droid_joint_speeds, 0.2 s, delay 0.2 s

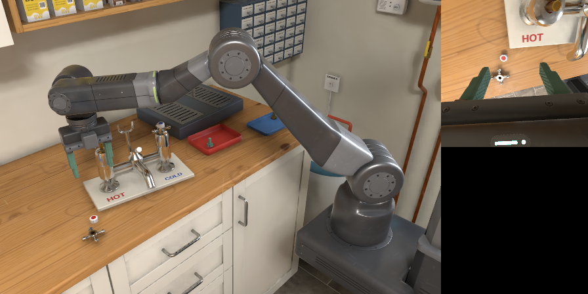R joints -48 56 39 0 86 59, 570 460 148, 0 -1 -100, -19 -98 0, 77. Torso joints 484. Camera -264 785 708, 63 -58 -52, -68 -73 -2

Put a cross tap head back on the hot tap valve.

[-0.25, 0.12, 0.19, 0.00, -0.31, 0.25, 0.30, 0.000]
